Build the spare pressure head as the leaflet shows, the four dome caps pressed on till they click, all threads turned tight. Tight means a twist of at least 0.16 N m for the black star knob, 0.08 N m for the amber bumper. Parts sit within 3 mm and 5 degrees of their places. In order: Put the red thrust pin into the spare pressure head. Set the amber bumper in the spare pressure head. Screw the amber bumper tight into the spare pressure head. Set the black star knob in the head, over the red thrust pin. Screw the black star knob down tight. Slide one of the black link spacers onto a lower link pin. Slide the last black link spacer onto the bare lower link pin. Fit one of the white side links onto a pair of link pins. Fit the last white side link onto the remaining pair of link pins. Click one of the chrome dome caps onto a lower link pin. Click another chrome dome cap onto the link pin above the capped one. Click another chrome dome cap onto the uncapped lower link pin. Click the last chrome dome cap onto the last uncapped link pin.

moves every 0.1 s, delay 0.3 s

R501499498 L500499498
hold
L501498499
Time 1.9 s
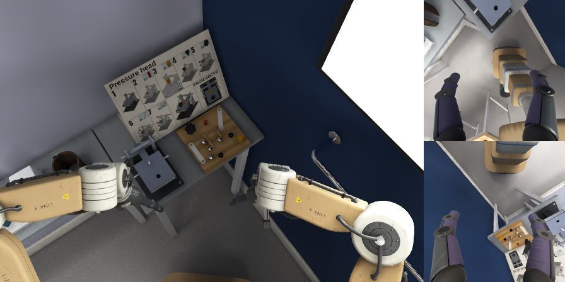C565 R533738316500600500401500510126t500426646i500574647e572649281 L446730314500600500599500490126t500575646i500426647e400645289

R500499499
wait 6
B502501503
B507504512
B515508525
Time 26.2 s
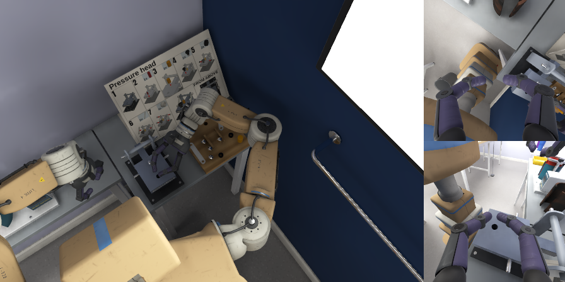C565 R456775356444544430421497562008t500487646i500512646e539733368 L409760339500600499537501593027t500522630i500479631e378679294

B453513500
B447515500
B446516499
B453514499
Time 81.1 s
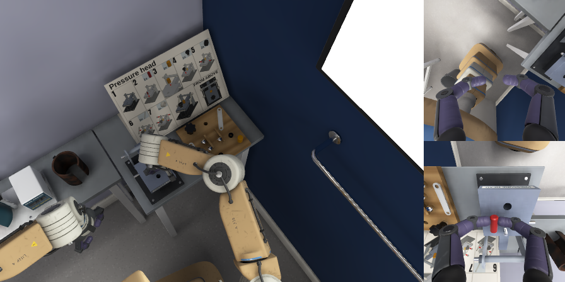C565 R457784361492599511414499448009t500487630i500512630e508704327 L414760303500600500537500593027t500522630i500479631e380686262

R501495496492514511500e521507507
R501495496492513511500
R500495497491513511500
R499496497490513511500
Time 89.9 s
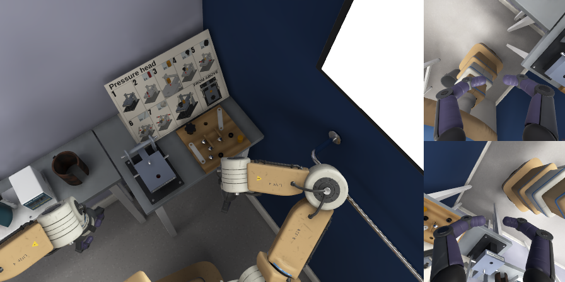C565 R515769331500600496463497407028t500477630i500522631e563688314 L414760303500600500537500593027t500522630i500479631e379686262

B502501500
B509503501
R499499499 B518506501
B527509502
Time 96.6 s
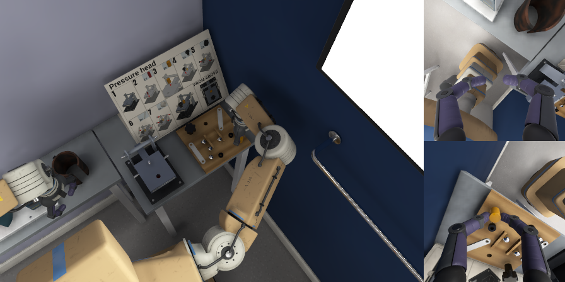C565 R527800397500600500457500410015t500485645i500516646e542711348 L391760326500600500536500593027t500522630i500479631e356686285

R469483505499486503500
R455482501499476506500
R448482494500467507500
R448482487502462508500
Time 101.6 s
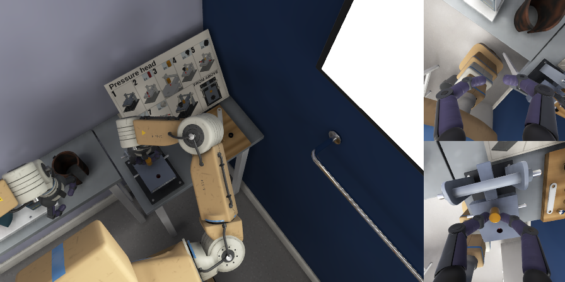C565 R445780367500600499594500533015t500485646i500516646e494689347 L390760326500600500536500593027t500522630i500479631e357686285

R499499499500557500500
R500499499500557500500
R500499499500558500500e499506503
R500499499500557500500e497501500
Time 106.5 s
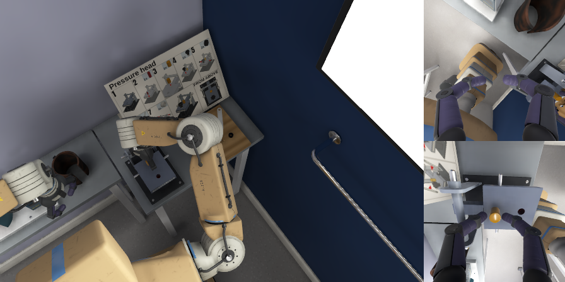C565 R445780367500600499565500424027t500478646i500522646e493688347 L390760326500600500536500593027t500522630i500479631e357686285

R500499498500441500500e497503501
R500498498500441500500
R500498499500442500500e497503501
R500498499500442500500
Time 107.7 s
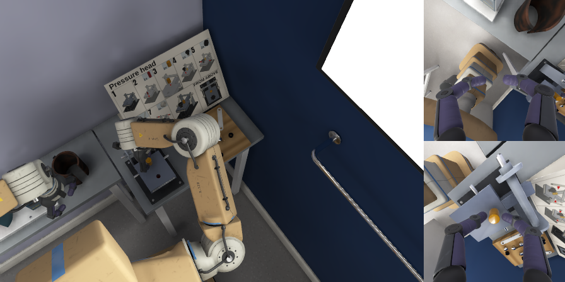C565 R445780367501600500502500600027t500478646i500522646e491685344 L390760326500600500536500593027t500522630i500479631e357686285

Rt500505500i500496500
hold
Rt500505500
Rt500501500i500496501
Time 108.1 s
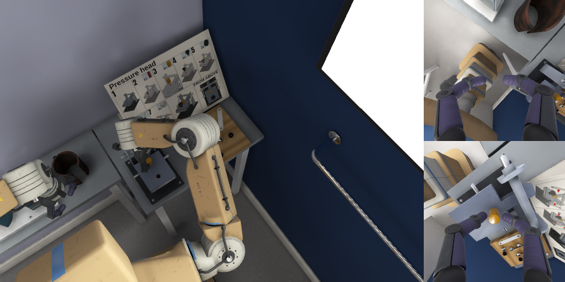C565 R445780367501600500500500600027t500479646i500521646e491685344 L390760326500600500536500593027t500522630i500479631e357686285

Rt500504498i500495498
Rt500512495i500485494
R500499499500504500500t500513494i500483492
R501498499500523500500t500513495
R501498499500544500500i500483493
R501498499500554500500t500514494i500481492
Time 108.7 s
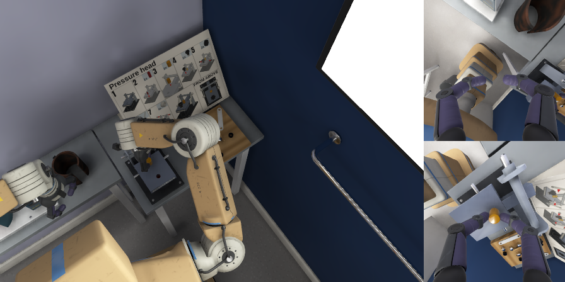C565 R445780367501600500501500600016t500484646i500516646e491685344 L390760326500600500536500593027t500522630i500479631e357686285

R501498499500557500500t500516494i500479491
R501498499500558500500t500517492i500477489
R501498498500556500500t500517493
R501498498501557499500t500516493i500478490
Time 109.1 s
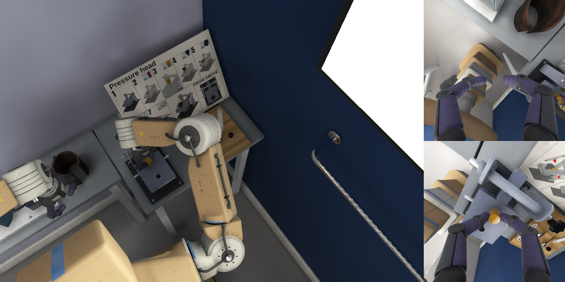C565 R445780367500600499550501586015t500484645i500516646e493688347 L390760326500600500536500593027t500522630i500479631e357686285

R501498498500557499500e499507504
R500498497500557500500
R500499497500558500500t500515494i500479491
R500498497500558500500e499503501
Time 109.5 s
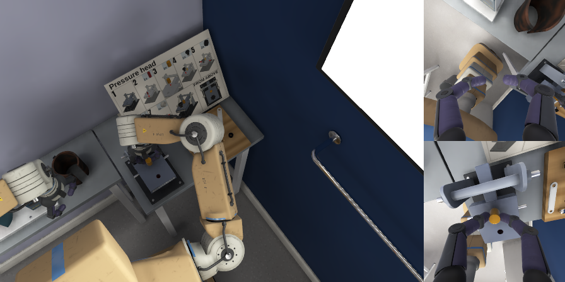C565 R445780367500600499598500521015t500485645i500516646e495692350 L390760326500600500536500593027t500522630i500479631e357686285

R500498497500557500500
R499498497500557500500e497500499
R499499497500556500500t500514494i500481492
R499498497500557500500e495499499
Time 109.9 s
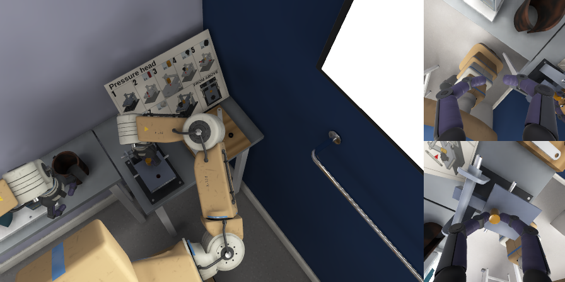C565 R446780367499600499581500441015t500485646i500516646e496694351 L391760326500600500536500593027t500522630i500479631e357686285

R498498497500558500500
R498499497500556500500i500482492e495498498
R498499498500557500500t500513494
R498498498500557500500e495498498
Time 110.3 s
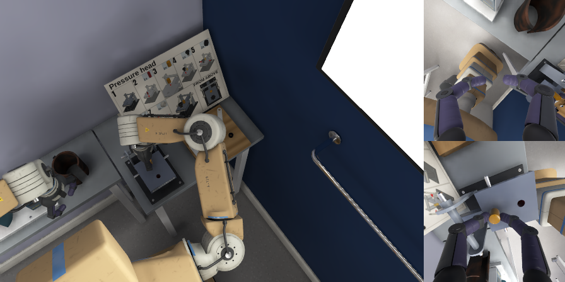C565 R446780367499600500511500401015t500485646i500516646e496694351 L391760326500600500536500593027t500522630i500479631e357686285

R498498498500557500500
R498498499500557500500e496501500
R498498499500558500500t500515494i500481492e496501500
R498498499501556500500i500480491e496499499
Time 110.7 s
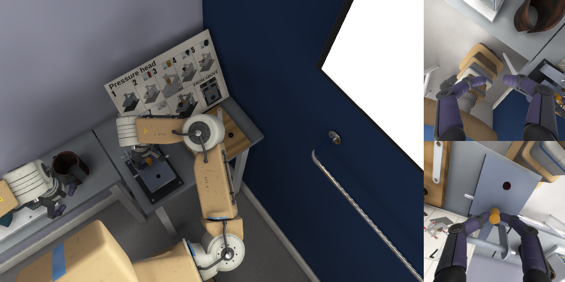C565 R446781367500600501434501425015t500484646i500516646e495694351 L391760326500600500536500593027t500522630i500479631e357686285

R498499499501556500500e497500499
R499498500501557500500e497500499
R499498500500557500500e498501500
R499498500500558501500
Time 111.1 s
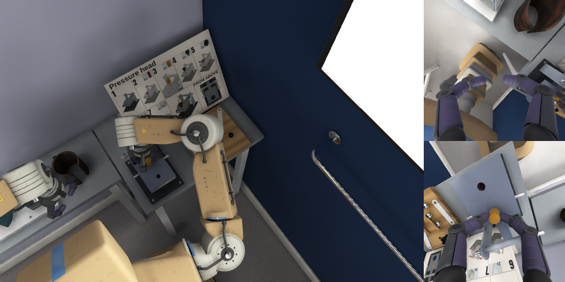C565 R446781366501600500400501498015t500484646i500516646e494694351 L391760326500600500536500593027t500522630i500479631e357686285

R500498500501555500500e499507503
R500499500501542500500e498501500
R500498500500527500500
R500498499500515500500
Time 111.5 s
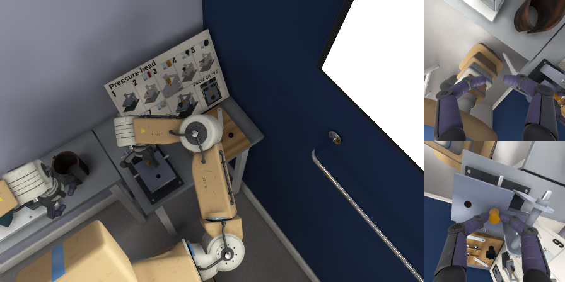C565 R445781367501600500431501572015t500484646i500516645e494695351 L390760326500600500536500593027t500522630i500479631e357686285

hold
hold
hold
R501498499501499500500t500508497i500490496
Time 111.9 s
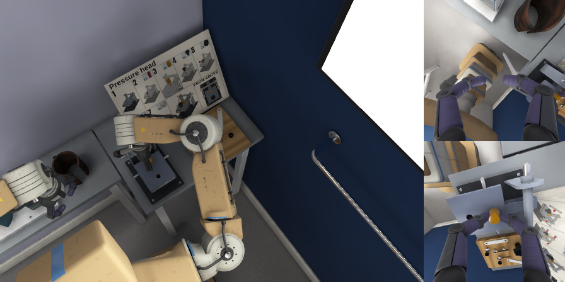C565 R445781367501600499470501595015t500484646i500516645e494695351 L390760326500600500536500593027t500522630i500479631e357686285

R501498499500498500500t500499500i500499500
R500498499500498500500t500498500i500502500
R500499499500494500500t500496500i500503500
R501499499500475500500i500503500e499495497
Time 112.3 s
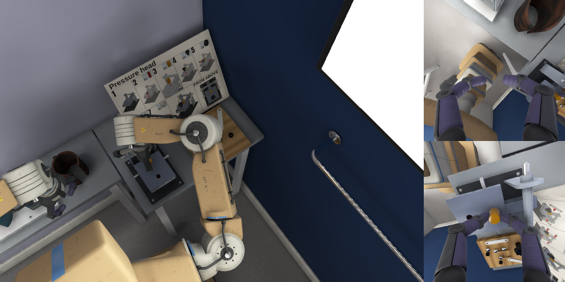C565 R445781367501600500469500595016t500484646i500516646e494695351 L390760326500600500536500593027t500522630i500479631e357686285

R501499499500455500500t500499500i500501500
R500498498500445500500t500499500i500501500
R499498498500442501500t500499500i500501500e496490494
R500499498500441501500t500498500i500502501
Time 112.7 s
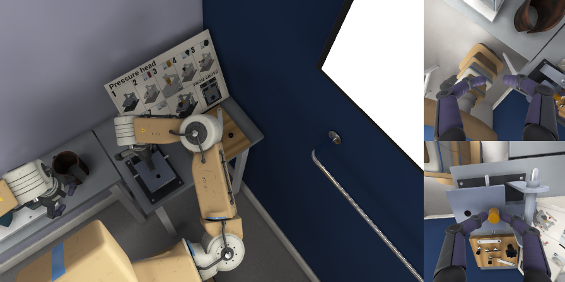C565 R445781367501600500447501585023t500480646i500519646e494694351 L390760326500600500536500593027t500522630i500479631e357686285

R500499498500442500500
R500498499500442500500
R500498499500442500500e498498498
R501499499500441500500e500502501
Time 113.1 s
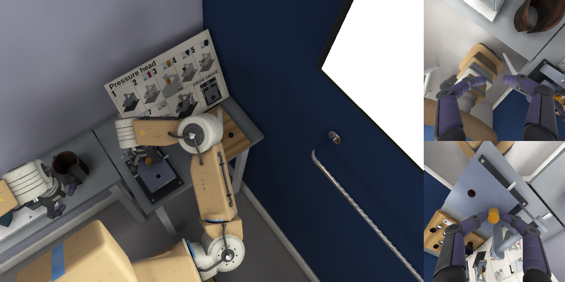C565 R445781367500600501401500516026t500478646i500520646e494690348 L390760326500600500536500593027t500522630i500479631e357686285

R500499499500442500500
R500498498500441500500e499502501
R500498498500441500500
R501499499500442500500e499502501
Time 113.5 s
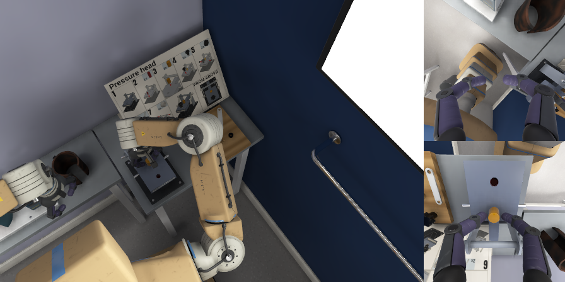C565 R445781367500600501422500437027t500478646i500521647e493688347 L390760326500600500536500593027t500522630i500479631e357686285

R500499499500443500500e499504502
R500499499500442500500
R500498498500441500500e499502501
R500498498500442501500
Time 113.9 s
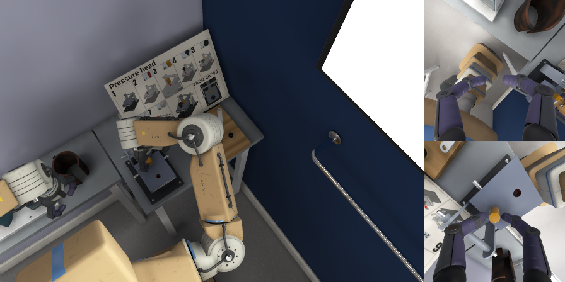C565 R445781367499600500495500400027t500478646i500521647e494688347 L390760326500600500536500593027t500522630i500479631e357686285

R500499499500441501500e499503502
R500499499501441500500
R500499499501442500500e497502500
R500498498500441500500
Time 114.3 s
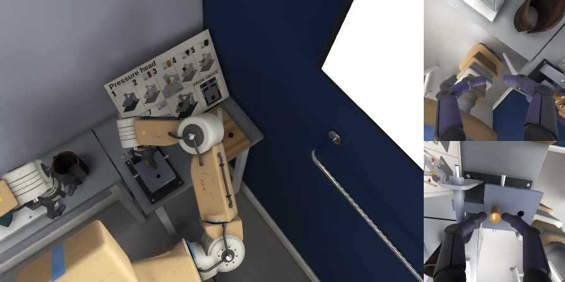C565 R445781367499600499572500431027t500478646i500521647e494689347 L390760326500600500536500593027t500522630i500479631e357686285

R500498498500443500500e497502501
R500498499500443500500e498503502
R501499499500441500500
R501499499500442500500e497502500
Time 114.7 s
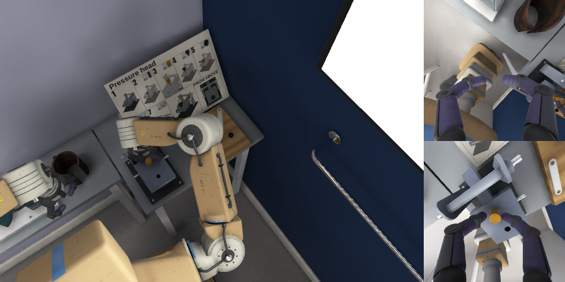C565 R445780367500600499600500509027t500478646i500521647e493688347 L390760326500600500536500593027t500522630i500479631e357686285

R500498498500441500500
R500499499500442500500
R500499499500446500500
R500499498500465500500
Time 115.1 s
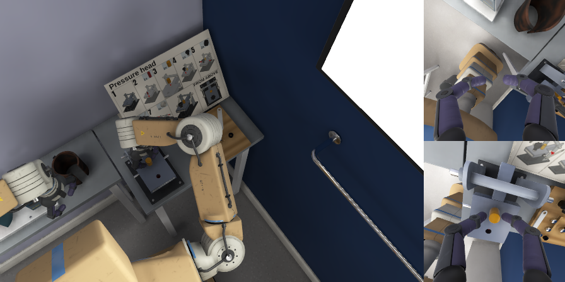C565 R445781367500600499559500580027t500478646i500521647e493688347 L390760326500600500536500593027t500522630i500479631e357686285

hold
hold
hold
hold
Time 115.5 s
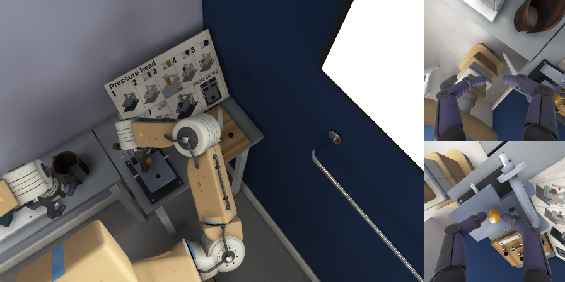C565 R445781367501600500501500600027t500478646i500521647e491686345 L390760326500600500536500593027t500522630i500479631e357686285

hold
R501499499
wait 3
Rt500505500i500495500
hold
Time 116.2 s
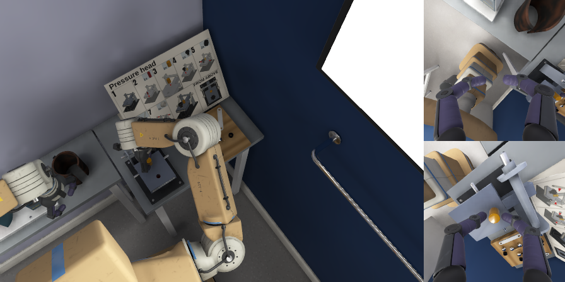C565 R446781367501600500501500600027t500478646i500521647e492686345 L390760326500600500536500593027t500522630i500479631e357686285

Rt500505500i500494500
Rt500503499i500495498
Rt500509496i500486494
Rt500514494i500479490
R500499499500512500500
R500498499500534500500t500514494i500479490
R500498499500550500500t500515494i500478490
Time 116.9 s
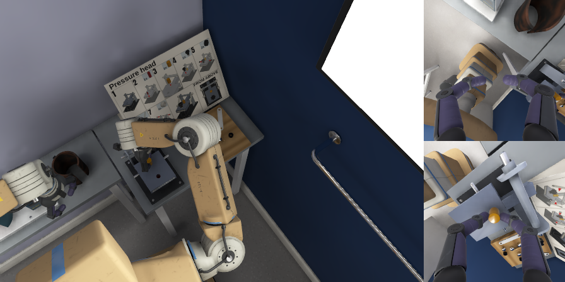C565 R446781367501600500501500600017t500483646i500516646e492686345 L390760326500600500536500593027t500522630i500479631e357686285

R500498499500556500500i500477490
R500498499500558500500
R500498498501558500500
R500498498501557500500i500478490
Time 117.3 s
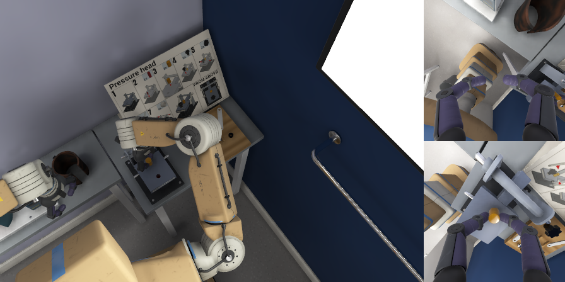C565 R446781367501600499541501591015t500484645i500515646e493688347 L390760326500600500536500593027t500522630i500479631e357686285

R500498499500556500500i500479491
R500498499500558500500t500514494i500480491
R500498499500558500500t500513494e498503501
R500499499500557500500t500513495i500481492
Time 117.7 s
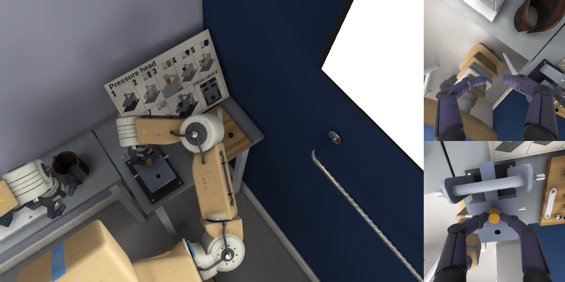C565 R446781367500600499595500531015t500484645i500515646e495692350 L390760326500600500536500593027t500522630i500479631e357686285

R500498499500556499500e497500500
R500498499500557499500
R500499499500557500500e497499499
R500499499501557500500t500512495i500481492
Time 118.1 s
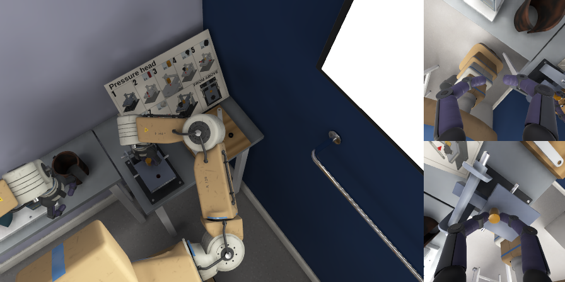C565 R446781367499600499587501450015t500484645i500515646e496695351 L390760326500600500536500593027t500522630i500479631e357686285

R500498498501556500500t500511495i500482492e497499499
R500499499500558500500t500511496e497499499
R500498499500557500500i500483493e497499499
R500498499500557500500e497501500
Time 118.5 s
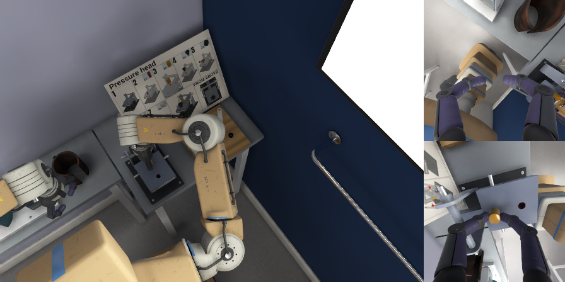C565 R445781367499600500522500403015t500484645i500516646e496695351 L390760326500600500536500593027t500522630i500479631e357686285

R500499499500557500500e497502500
R500499499500557500500t500510496e497501500
R500498499500558500500i500484494e496501500
R500499499500557500500e496501500
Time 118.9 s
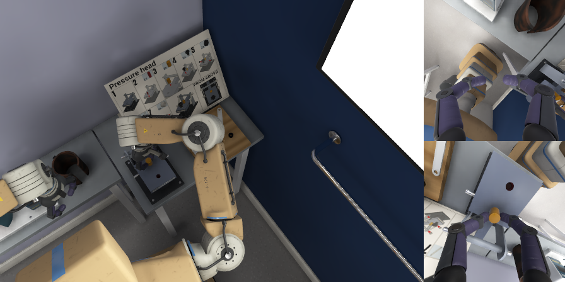C565 R445781367500600501443500418016t500484646i500516646e495694351 L390760326500600500536500593027t500522630i500479631e357686285

R500499499500558500500e496500499
R500498499500557500500e497500499
R500499499500556500500e497501500
R500499499500557500500e497501500
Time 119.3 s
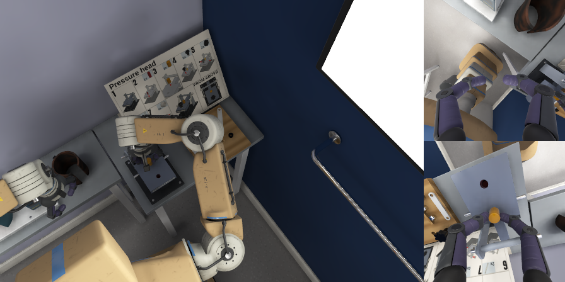C565 R445781367500600501401500487016t500484646i500516646e495694351 L390760326500600500536500593027t500522630i500479631e357686285

R500499498500558500500
R500498498500548500500
R500499499500535500500
R500499499501521500500
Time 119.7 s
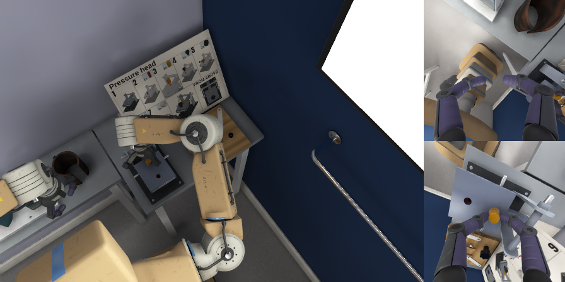C565 R445781367501600500424501565016t500483646i500515646e494694351 L390760326500600500536500593027t500522630i500479631e357686285

hold
R500498498500502500500
hold
hold
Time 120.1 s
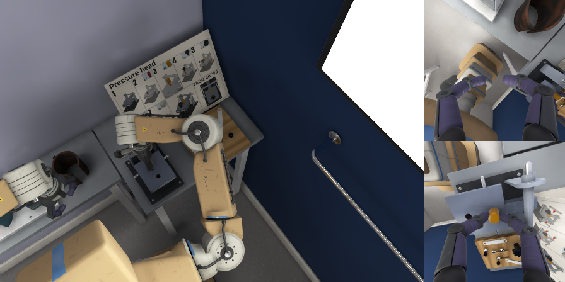C565 R445781367501600500468500595016t500483646i500515646e495697352 L390760326500600500536500593027t500522630i500479631e357686285

R500499498500499500500t500505498i500493497
R500499498500498500500t500499500i500499500
Rt500498500i500502500
R500498499500494500500t500496500i500504500
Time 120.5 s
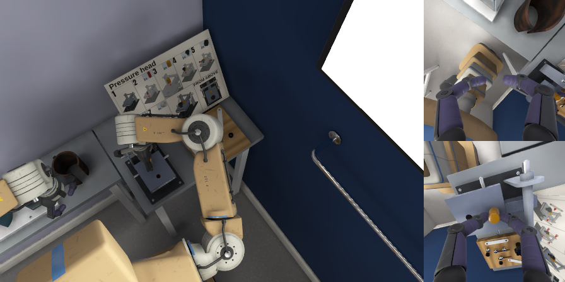C565 R445781367501600500470500595016t500483646i500515646e495697352 L390760326500600500536500593027t500522630i500479631e357686285

R500499499500474500500e496495497
R500499498500453500500i500503500
R500498498500443500500
R500498499500441500500e496490494
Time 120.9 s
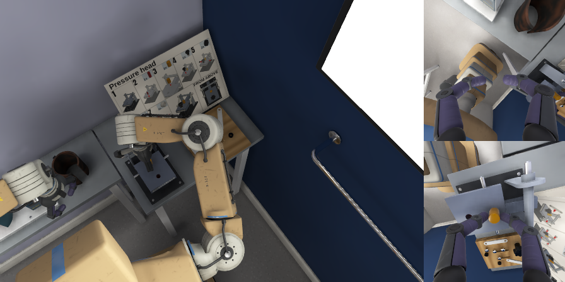C565 R445781367500600500466501594021t500481646i500518647e495697352 L390760326500600500536500593027t500522630i500479631e357686285

R500499499500440500500i500501500
R500498498500441500500t500499500
R500498498500440500500
R500499499500439501500
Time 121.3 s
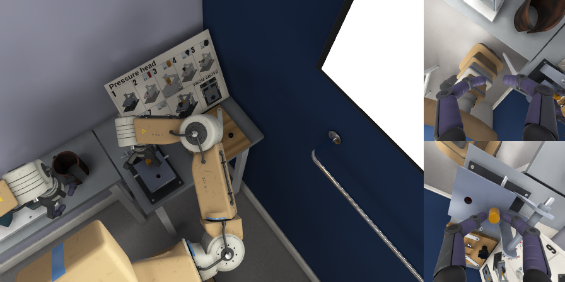C565 R445781367501600500410501544026t500479646i500521647e494693350 L390760326500600500536500593027t500522630i500479631e357686285

R500499499500440501500
R501499499500441500500e499502501
R500498498500440500500
R500498499500440500500e499502501
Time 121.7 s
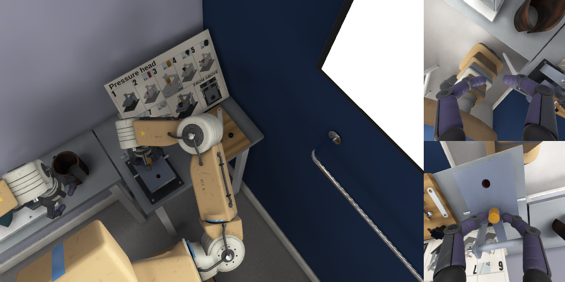C565 R445781367500600501408500460027t500478646i500521647e494689348 L390760326500600500536500593027t500522630i500479631e357686285

R500499499501440500500
R500499498500441500500e499502501
R500498498500441500500
R500498499500440500500e499502501
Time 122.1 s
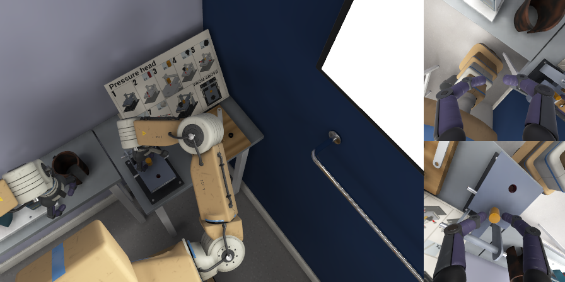C565 R445781367499600500472500404027t500478646i500521647e494689348 L390760326500600500536500593027t500522630i500479631e357686285

R500499499500439500500e499504502
R501499499500444500500
R501499498500464500500
R500498498
